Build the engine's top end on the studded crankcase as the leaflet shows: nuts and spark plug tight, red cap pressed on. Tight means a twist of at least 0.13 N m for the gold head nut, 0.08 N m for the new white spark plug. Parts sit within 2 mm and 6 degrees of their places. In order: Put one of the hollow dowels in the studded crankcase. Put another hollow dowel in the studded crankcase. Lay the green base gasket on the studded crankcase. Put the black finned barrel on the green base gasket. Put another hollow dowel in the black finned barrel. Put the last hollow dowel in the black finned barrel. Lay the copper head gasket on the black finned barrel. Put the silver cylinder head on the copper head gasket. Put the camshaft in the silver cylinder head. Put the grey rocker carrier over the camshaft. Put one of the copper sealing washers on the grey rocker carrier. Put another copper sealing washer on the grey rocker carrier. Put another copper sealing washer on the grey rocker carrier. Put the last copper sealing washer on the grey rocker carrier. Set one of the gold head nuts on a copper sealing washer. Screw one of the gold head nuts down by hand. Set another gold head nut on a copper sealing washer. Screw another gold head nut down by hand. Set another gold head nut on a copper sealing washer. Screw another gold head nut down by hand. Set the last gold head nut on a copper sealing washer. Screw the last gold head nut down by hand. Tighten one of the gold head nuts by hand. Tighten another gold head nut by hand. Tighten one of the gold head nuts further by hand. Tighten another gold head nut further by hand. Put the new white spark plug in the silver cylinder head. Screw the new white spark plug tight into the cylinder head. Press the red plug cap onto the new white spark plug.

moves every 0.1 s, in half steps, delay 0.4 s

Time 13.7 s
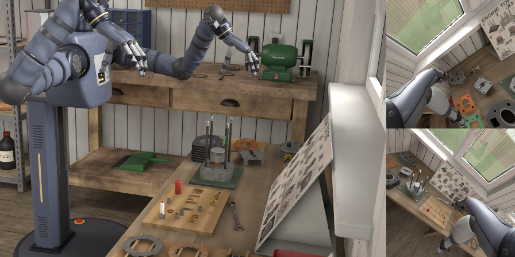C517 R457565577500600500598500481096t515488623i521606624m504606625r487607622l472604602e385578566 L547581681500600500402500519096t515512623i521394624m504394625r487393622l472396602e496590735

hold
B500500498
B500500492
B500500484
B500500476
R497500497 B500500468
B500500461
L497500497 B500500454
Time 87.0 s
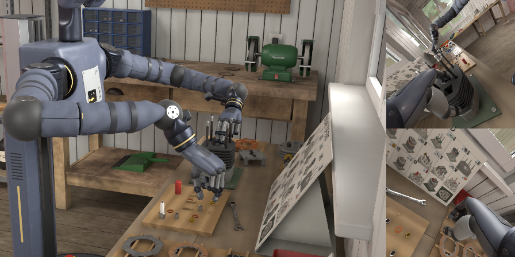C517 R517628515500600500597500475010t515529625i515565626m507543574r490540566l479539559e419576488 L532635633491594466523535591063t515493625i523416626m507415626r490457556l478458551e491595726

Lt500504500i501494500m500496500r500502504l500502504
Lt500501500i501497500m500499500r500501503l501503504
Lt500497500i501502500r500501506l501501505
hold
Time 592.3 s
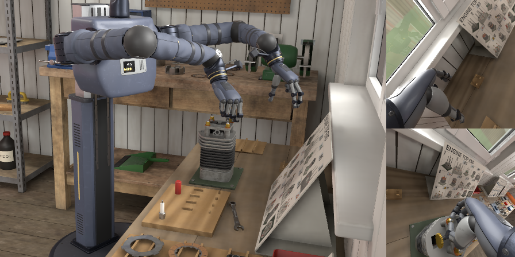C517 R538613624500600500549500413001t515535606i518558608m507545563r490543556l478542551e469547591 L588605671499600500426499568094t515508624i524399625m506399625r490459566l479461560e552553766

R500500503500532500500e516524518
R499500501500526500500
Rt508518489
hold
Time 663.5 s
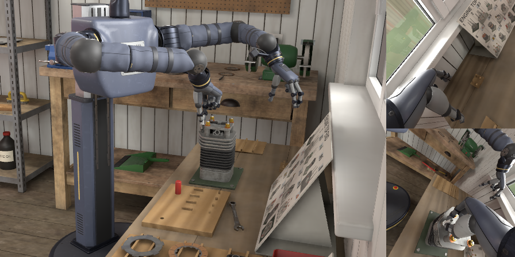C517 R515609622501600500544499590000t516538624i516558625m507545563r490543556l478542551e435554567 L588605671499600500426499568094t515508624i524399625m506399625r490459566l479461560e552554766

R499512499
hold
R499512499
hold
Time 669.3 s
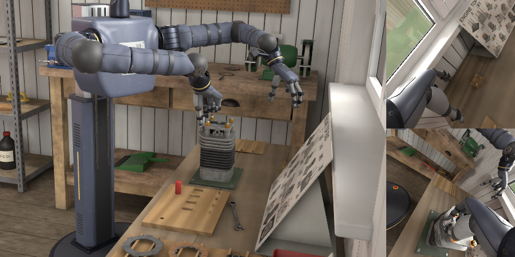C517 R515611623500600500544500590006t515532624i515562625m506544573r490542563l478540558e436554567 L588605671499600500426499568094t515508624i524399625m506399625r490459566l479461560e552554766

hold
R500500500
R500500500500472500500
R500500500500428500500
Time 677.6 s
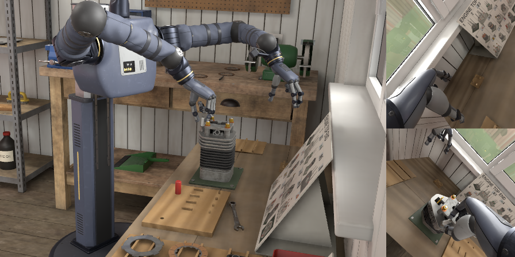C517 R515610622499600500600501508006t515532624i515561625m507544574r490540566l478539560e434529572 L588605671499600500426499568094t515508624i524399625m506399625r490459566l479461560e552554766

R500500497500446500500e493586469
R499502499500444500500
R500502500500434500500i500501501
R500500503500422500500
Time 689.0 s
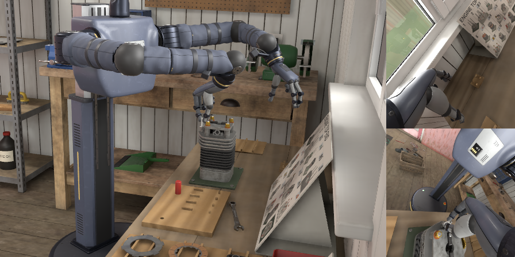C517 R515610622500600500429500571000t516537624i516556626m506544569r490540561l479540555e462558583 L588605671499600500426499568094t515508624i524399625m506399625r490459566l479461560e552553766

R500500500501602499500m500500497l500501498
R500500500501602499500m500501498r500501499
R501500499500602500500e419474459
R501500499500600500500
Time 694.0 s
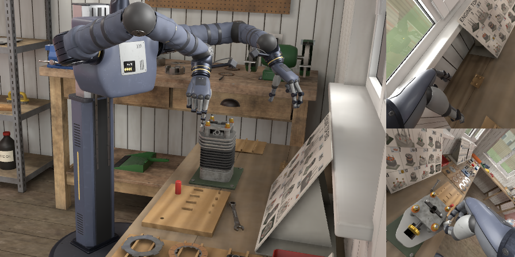C517 R515610623500600500514500401006t515532625i515562626m506544572r490540565l479539559e462529591 L588605671499600500426499568094t515508624i524399625m506399625r490459566l479461560e552553766

R500502500501398501500
R500502500503400500500i500503500e426510457
R501502501501414499500i500504501
R500500503501430499500e468486493
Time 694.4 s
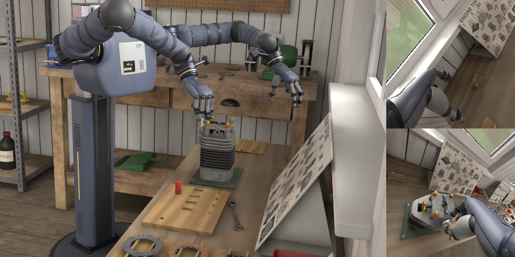C517 R515610623499600500580500440004t515532625i516559625m506543574r490540566l478539559e446528579 L588605671499600500426499568094t515508624i524399625m506399625r490459566l479461560e552553766

R500500500500440500500i499504501
R501500499500446500500
R503500500501446499500e488536481
R503500500501446499500e485574465
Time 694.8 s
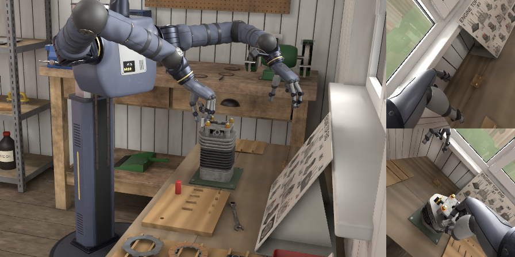C517 R515610623499600500600501506005t515532625i516561625m506544575r490540566l478539559e434528573 L588605671499600500426499568094t515508624i524399625m506399625r490459566l479461560e552553766

R500500497500446500500e491588468
R500500497500442500500
R500502500500432500500
R500500503500422500500i500499500
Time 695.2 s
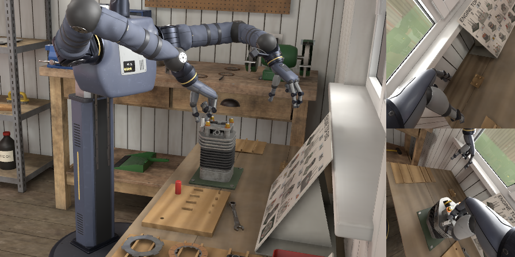C517 R515610623500600500589500546006t515532625i515562625m506544575r490540566l478539559e431535569 L588605671499600500426499568094t515508624i524399625m506399625r490459566l479461560e552554766

R500500500500412500500i500498500e550550513
R500502500500402500500
R501502501500396500500e577524537
R501500501500396500500
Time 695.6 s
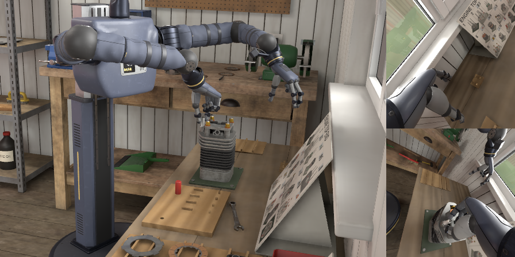C517 R515610622500600500557500582007t515532625i515564626m506544575r490540566l478539559e435551567 L588605671499600500426499568094t515508624i524399625m506399625r490459566l479461560e552554766

R501500501497396500500e581506554
R500502500497396500500
R500500500497424500500t499499500e558494547
R500500500497468500500
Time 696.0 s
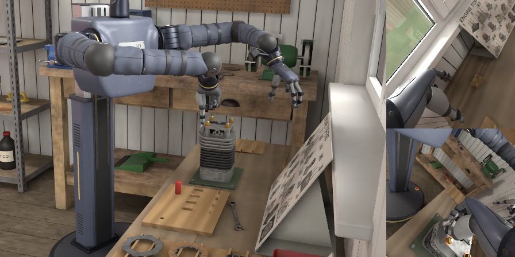C517 R515610622500600501486499599006t515532625i515562626m506544575r490540566l478539559e451558574 L588605671499600500426499568094t515508624i524399625m506399625r490459566l479461560e552553766

R501500499497492500500
Rt498497500
Rt498498500i501498499
Ri501494500
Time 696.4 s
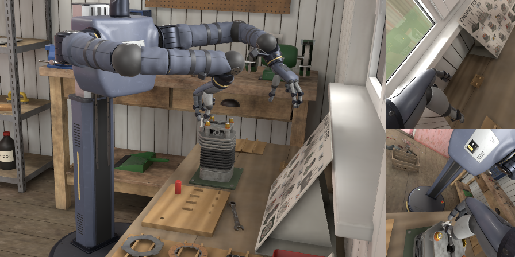C517 R515610623500600501430499571005t517533624i515562626m506544575r490540566l478539559e462557583 L588605671499600500426499568094t515508624i524399625m506399625r490459566l479461560e552553766

Rt499498501
Ri500495500
Ri501494500
Rt499502499i500495498m500500499
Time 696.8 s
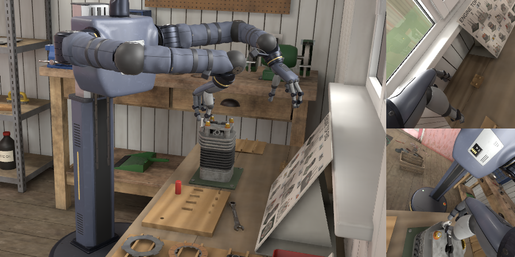C517 R515610623500600501429499570004t516534624i516561625m506544575r490540566l478539559e462557583 L588605671499600500426499568094t515508624i524399625m506399625r490459566l479461560e552553766

Rt500508497i502490496m500500497r500500498l501500498
Rt500513496i502486494r500500497
Rm500500497l501501497
Ri502485494m500500497r500500497
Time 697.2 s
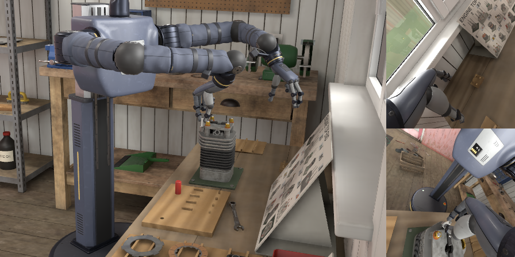C517 R515610623500600500429500570001t516534624i516556627m506544575r490540566l478539559e462557583 L588605671499600500426499568094t515508624i524399625m506399625r490459566l479461560e552553766

Rm500500497r500500497l501500498
Rt500507498i502490496m500500497l500500498
Rt500506498i501491497m500500497r500500497l500500498
R501500499500528500500t500507498i502490497m500500497l500500498
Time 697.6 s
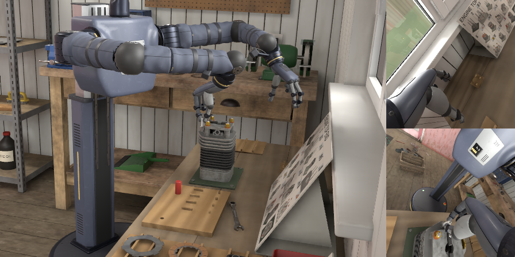C517 R515610623500600500429500570000t516536624i516556626m506544571r490540563l479540557e462557583 L588605671499600500426499568094t515508624i524399625m506399625r490459566l479461560e552553766

R501500499500570500500t500509497i502488496m500500497r500501497l500501498e448500459
R499500499500596500500t501510497i503486495m500500497l500501498
R500500497500604500500t501512496i502485494m500500497r500501498l500501498e418494445
R501500499500604500500m500501498r500501498
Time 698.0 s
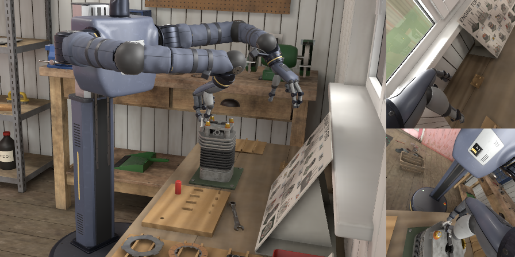C517 R515610623500600500435500576000t516536624i516556626m507544567r490540560l479540554e461558582 L588605671499600500426499568094t515508624i524399625m506399625r490459566l479461560e552553766

R501500499500604497500t503511496l500501499e420472460
R500500497500600497500m500501499r500501499
R500500497501592499500e444444485
R501500496501584499500e459424498
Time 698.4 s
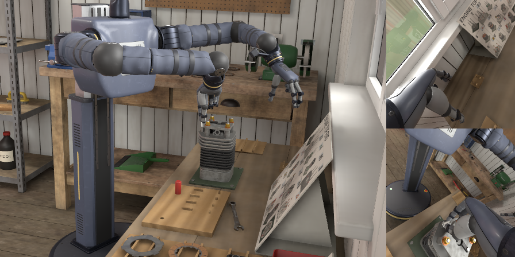C517 R515610623499600499505501600000t514536623i516555626m507544563r490541557l478541552e445556571 L588605671499600500426499568094t515508624i524399625m506399625r490459566l479461560e552553766

R500500497501572499500r499501499
R498500496500560500500
R498500496500556500500e500442518
R497500497500558500500e498470509
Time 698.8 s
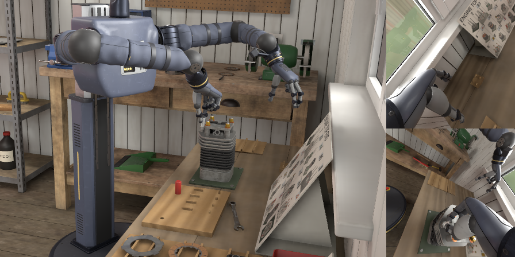C517 R515610623500600500568501573000t515536623i516555626m507545563r490542556l478542551e433544567 L588605671499600500426499568094t515508624i524399625m506399625r490459566l479461560e552553766

R497500497500560500500e501512496
R497500497500562500500e508534491
R497500497499568499500
R497500497497582500500
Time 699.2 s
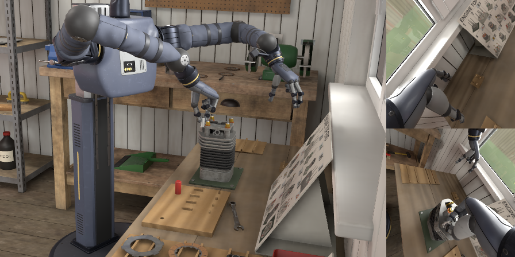C517 R515610623500600500593500536000t515536623i516556626m507545563r490543556l478542551e432533570 L589605671499600500426499568094t515508624i524399625m506399625r490459566l479461560e552553766

R497500497499594501500
R497500497499602501500e579488544
R497500497499604501500
R496500499497604500500e584496559
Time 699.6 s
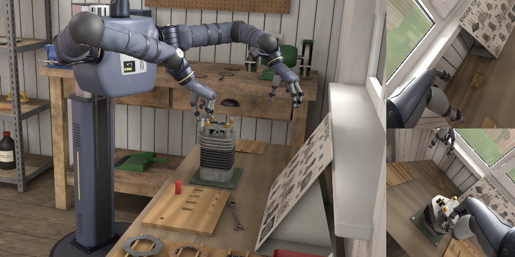C517 R515610623500600500599500484000t515536623i516556626m507545563r490543556l478542551e437537570 L589605671499600500426499568094t515508624i524399625m506399625r490459566l479461560e552553766

R496500499497604500500
R497498500499604501500e570510557
R497500500499602501500e559510554
R496500502499602501500e548492557
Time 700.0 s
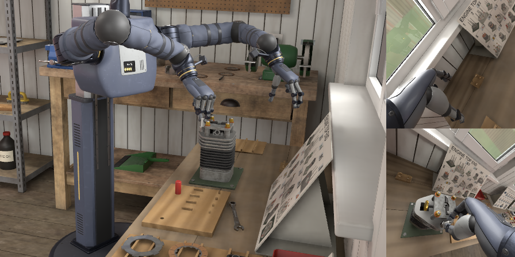C517 R515610622500600501559501419000t516536623i516555626m507545563r490543556l478542551e454536581 L589605671499600500426499568094t515508624i524399625m506399625r490459566l479461560e552554766

R496500502499596501500e536468559
R497498503500558500500e519470541
R499498501500520500500
hold
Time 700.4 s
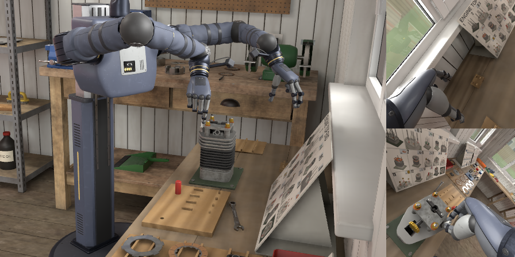C517 R515610622500600500483500401000t516535623i516555625m507545563r490543556l478542551e467537593 L589605671499600500426499568094t515508624i524399625m506399625r490459566l479461560e552553766

hold
Rt502509497i502490496
Rt501503499i501497499
Rt500499500i500501500
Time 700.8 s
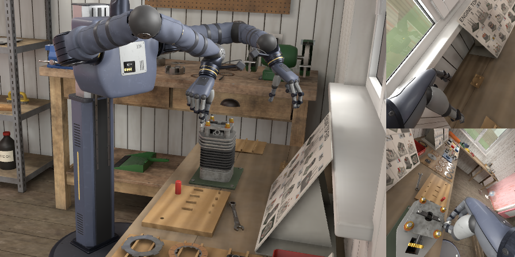C517 R515610622500600500457499410000t516535623i516555625m507545563r490543556l478542551e470533599 L588605671499600500426499568094t515508624i524399625m506399625r490459566l479461560e552554766

Rt500498500i500502500
Rt500497500i499502500
hold
Rt500499500
Rt500502500
hold
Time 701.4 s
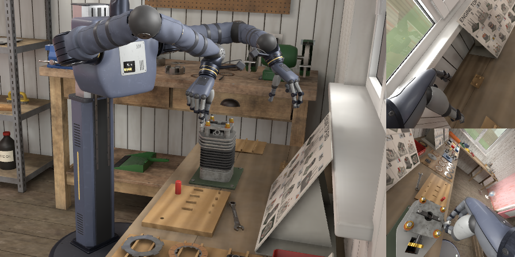C517 R515610622500600500458500409003t516533623i516558626m507545563r490543556l478542551e470533598 L588605671499600500426499568094t515508624i524399625m506399625r490459566l479461560e552554766

hold
R500500500500492500500
R500500500500456500500
R499500499501418499500
R497498500501400499500e456472463
R497498500500396500500
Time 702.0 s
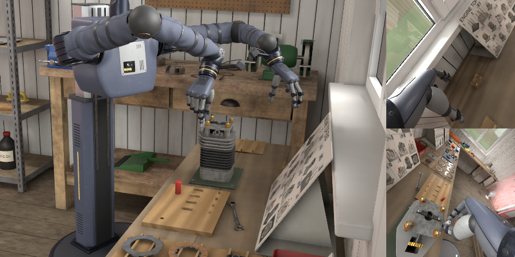C517 R515610622500600500459500409003t516534623i516558626m507545563r490543556l478542551e470533598 L588605671499600500426499568094t515508624i524399625m506399625r490459566l479461560e552554766

R499500499500398500500e441484449
R500500500500398500500
R500500500500398500500e425502440
R500500500501398499500e419506443
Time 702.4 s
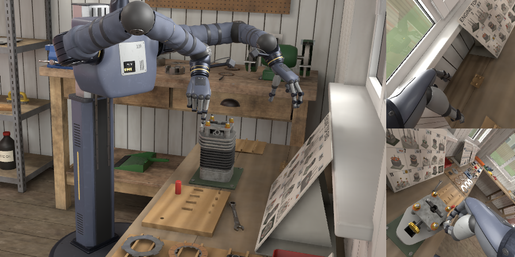C517 R515610623500600500520500402003t516534624i516559626m507545563r490543556l478542551e461529590 L588605671499600500426499568094t515508624i524399625m506399625r490459566l479461560e552554766

R499500501501400499500i500501500
R500500503500402500500
R502502504501418501500i500501499e454492483
R500502503503436500500i500500499
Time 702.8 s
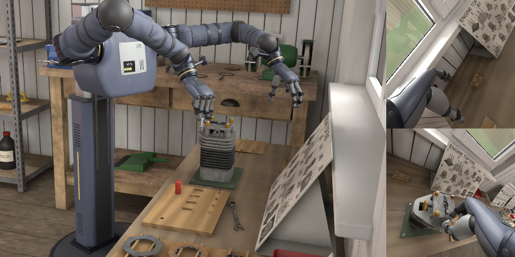C517 R515610622499600500583500445003t516534624i516558626m507545563r490543556l478542551e445528578 L588605671499600500426499568094t515508624i524399625m506399625r490459566l479461560e552553766

R500500503501444499500e484486499
R500498500500446500500e490500496
R501498499500448500500i500499500e489540479
R501500499501448499500e487580464
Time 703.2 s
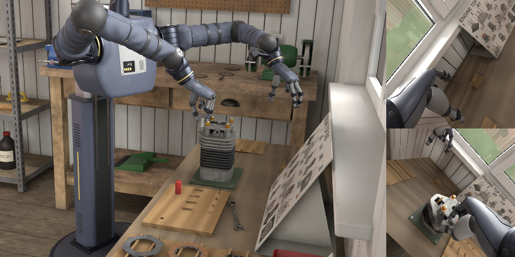C517 R515610622499600500600501509003t516534623i516559625m507545563r490543556l478542551e434528573 L588605671499600500426499568094t515508624i524399625m506399625r490459566l479461560e552554766

R500500497501446499500i500502500m500500502r500499502l500499501
R499502499500442500500t499499500m500499505r500500503l501498503
R499500501500430500500m500500504r500499504
R499500501500420500500t499499501m500501503r500500503l501498503
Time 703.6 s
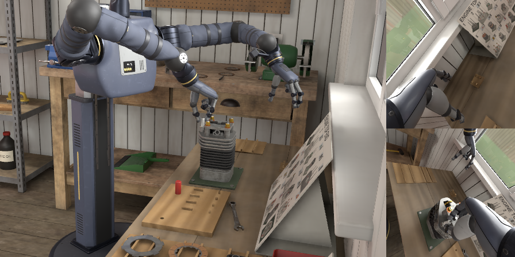C517 R515610623500600500588500548003t516534623i516559625m507545562r490543556l478542551e431536569 L588605671499600500426499568094t515508624i524399625m506399625r490459566l479461560e552553767

R500502500500412500500t500499501m500501504r500500503l501498503
R501502499499402499500t500499501m500497505r500501503e569534528
R501500501499398499500m500498505r500501503l500500502
R501498501500396500500m499499504r500500502l500500502
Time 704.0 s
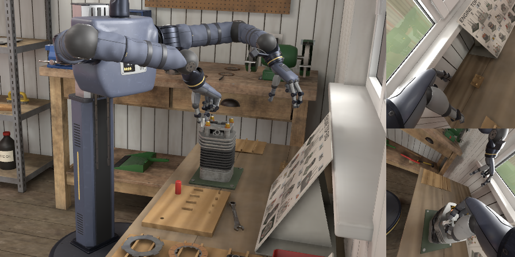C517 R515610623500600500555500583005t516533624i516562625m507545567r490542559l479540554e435551567 L588605671499600500426499568094t515508624i524399625m506399625r490459566l479461560e552553766

R501500501499396501500r500500502e582508555
R500500500497398500500l500500502
R500500500497428500500t499499500r500499501e550492543
R500502500497470500500r500499501
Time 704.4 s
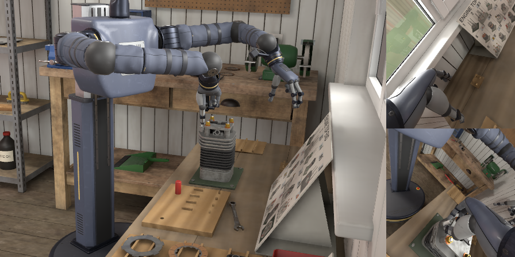C517 R515610622501600501484500599005t515532625i516562625m507543572r490542563l479538557e451558574 L588605671499600500426499568094t515508624i524399625m506399625r490459566l479461560e552554766

Rt498498500l501501501
R501502499t497498500r500499501
Rt498500500m500500501r500499501
Rt499503500i500497500
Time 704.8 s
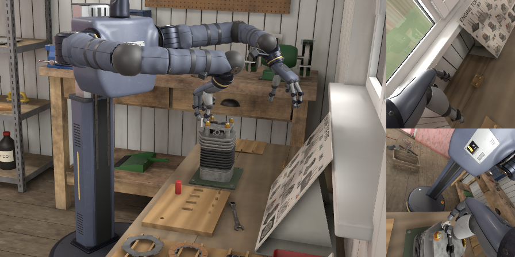C517 R515610623500600501430499571004t517533624i516562625m506543574r490542564l478538559e462557583 L589605671499600500426499568094t515508624i524399625m506399625r490459566l479461560e552553766

hold
R500500500t499498500i500497500
Rt499497500i500496500
hold
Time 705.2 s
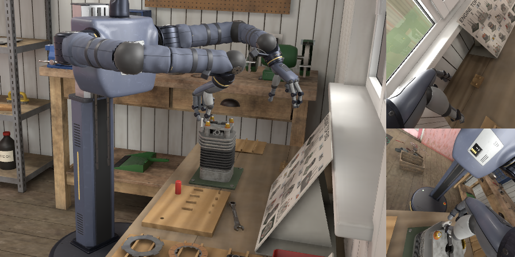C517 R515610622500600500429500571003t516534624i516562625m506543574r490540566l479539560e462557583 L588605671499600500426499568094t515508624i524399625m506399625r490459566l479461560e552553766

Ri500496500
Rt499502500i500498499
Rt500508498i501493497m500500497r500500498l500500498
Rt501513496i502488495r500500497l500500497
Rt501513496m500500497
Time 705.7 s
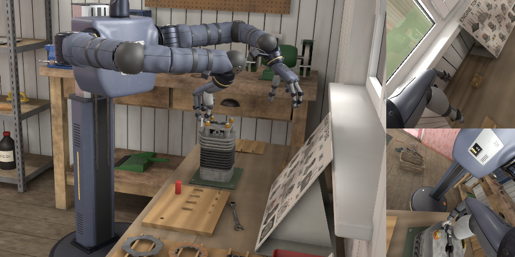C517 R515610623500600500429500571001t516534624i516557625m506543574r490540566l479539560e462557583 L588605671499600500426499568094t515508624i524399625m506399625r490459566l479461560e552553766

R500500500500532500500i502488495m500500497r500500497l501500497
R500500500500574500500m500500497r500500497e451502459
R500500500500596500500t500509497i501491497m500500497l501501498
R499500499500602500500t500506498i501494498m500500497r500500497l500500498e421492448
R501500499501604499500t500507498i501492498m500500497l500500498
R501500499501604499500t502508498i502490497m500500497r500501497l500500498e417470460
